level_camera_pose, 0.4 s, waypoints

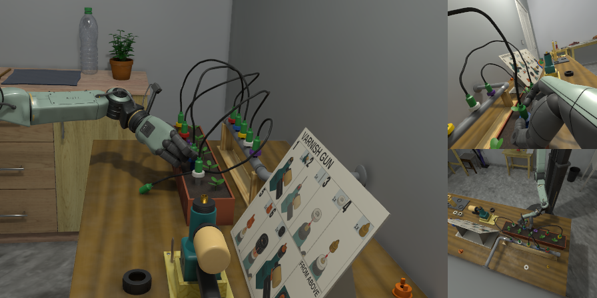R -39 467 1248, 81 57 9, 19 -13 -97, 16, tips 23 31 129, 23 81 130, 8 52 87, -13 49 77. Base. Camera 564, 2 33 94, 100 -7 0
R490617562581557509519487403016t500500500i500500500m500500500r500500500 B500500500

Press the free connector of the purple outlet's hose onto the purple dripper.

R467607557565576501505497400016m500501502r500500502
